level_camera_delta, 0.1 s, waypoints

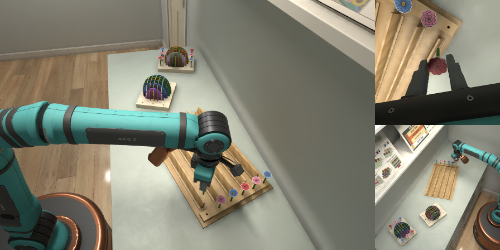R 67 636 382, 0 100 0, -33 -1 -95, 29. Base. Camera 792, 1 71 70, 100 -2 0

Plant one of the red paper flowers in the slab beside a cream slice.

R461486609501515500499 B500499500
